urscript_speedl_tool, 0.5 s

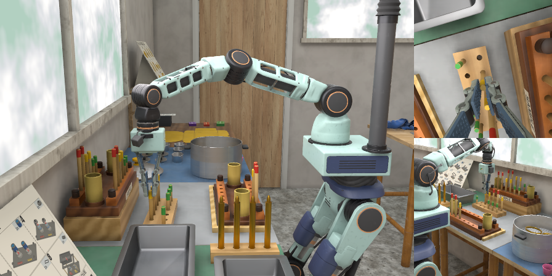R -171 415 1193, 1 100 0, -100 1 -2, 11. Base. Camera 541, 0 21 98, 100 0 0

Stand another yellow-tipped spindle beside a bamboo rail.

speedl(in_tool([-0.010, -0.018, -0.091, 0.00, 0.00, 0.00]), a=5)
rq_move(255)
set_base([0.000, 0.000, 0.000])
